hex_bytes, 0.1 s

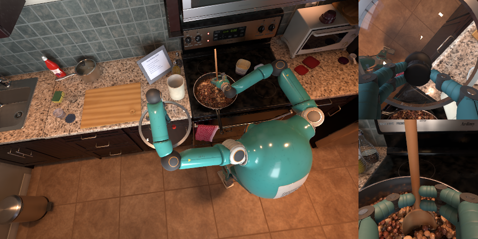R 193 1022 820, -21 45 87, 97 -1 24, 4, tips 0 -13 130, 12 9 131, -12 9 131. L -165 881 431, 1 100 0, -69 1 73, 33, tips 0 26 145, 12 -24 146, -12 -24 146. Base. Camera 1124, -7 90 43, 100 8 0

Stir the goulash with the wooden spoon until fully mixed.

84C75370E7D780481AFFF800800800800800800800800800800800800800800800DBB800800800800800800800800800800800800
